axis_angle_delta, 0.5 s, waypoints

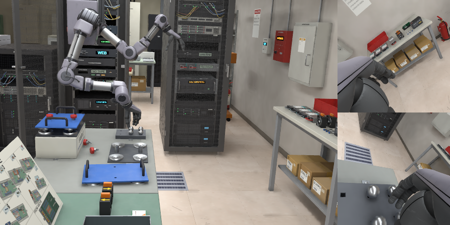R 290 -260 84, 0 0 -100, 69 72 0, 39, tips 15 20 125, 23 74 126, 5 73 125, -11 40 66, -27 37 59. L 604 168 506, 0 0 -100, -100 0 0, 96, tips 15 12 123, 26 -105 124, 5 -106 125, -16 -106 122, -40 -102 103. Base. Camera 185 -2383 668, 15 96 -23, 99 -14 4

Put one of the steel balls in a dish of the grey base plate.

right position: -0.4 -0.1 -4.8; rotation: 0.11 -0.12 -0.99 0.2; gripper: 3.9; thumb: 0.0 -0.1 0.0; index: 0.0 0.0 -0.1; middle: 0.0 0.0 0.0; ring: 0.0 0.0 0.0; little: 0.0 0.0 0.0
left position: 0.0 0.0 0.0
base: 0.0 0.0 0.0
